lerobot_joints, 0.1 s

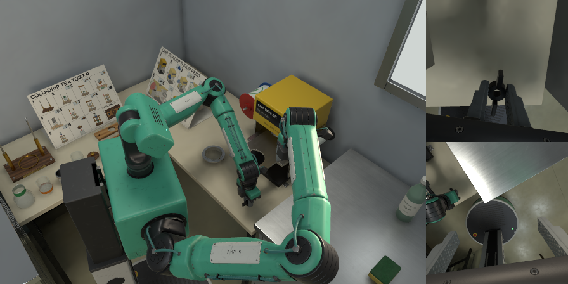R joints 132 37 -100 105 -54 97 -113, 482 -144 1274, 0 0 -100, 0 -100 0, 110. L joints 87 28 -116 112 72 -64 -80, 480 82 814, 6 -2 -100, 17 -98 3, 23. Torso joints 647. Base. Camera 12 -756 2152, 24 66 -71, 94 -35 0
{"right_j1.pos": 132.2, "right_j2.pos": 36.6, "right_j3.pos": -100.1, "right_j4.pos": 104.6, "right_j5.pos": -53.7, "right_j6.pos": 96.9, "right_j7.pos": -112.7, "right_grip.pos": 100, "left_j1.pos": 87.1, "left_j2.pos": 28.1, "left_j3.pos": -116.1, "left_j4.pos": 112.4, "left_j5.pos": 72.1, "left_j6.pos": -64.4, "left_j7.pos": -80.3, "left_grip.pos": 21, "t1.pos": 647.2, "forward.pos": 0.0, "left.pos": 0.0, "turn_left.pos": 0.0}

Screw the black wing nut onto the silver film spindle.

{"right_j1.pos": 132.2, "right_j2.pos": 36.6, "right_j3.pos": -100.1, "right_j4.pos": 104.6, "right_j5.pos": -53.7, "right_j6.pos": 96.9, "right_j7.pos": -112.7, "right_grip.pos": 100, "left_j1.pos": 85.1, "left_j2.pos": 40.5, "left_j3.pos": -117.2, "left_j4.pos": 122.6, "left_j5.pos": 56.0, "left_j6.pos": -60.0, "left_j7.pos": -67.0, "left_grip.pos": 1, "t1.pos": 647.2, "forward.pos": 0.0, "left.pos": 0.0, "turn_left.pos": 0.0}
